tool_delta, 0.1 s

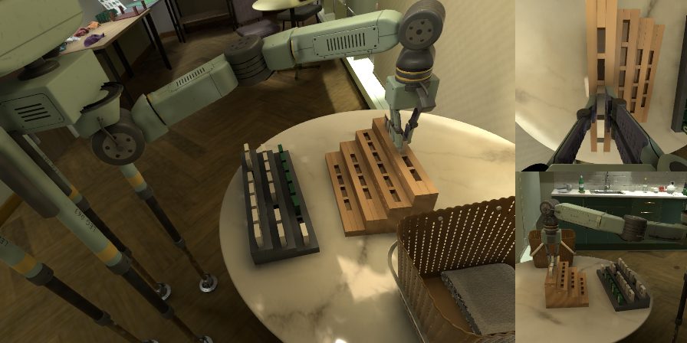R 260 435 543, 0 100 0, -100 0 2, 11. Base. Camera 1346, -13 65 75, 98 19 0

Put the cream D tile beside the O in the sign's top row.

R500500501499500500510 B500500500
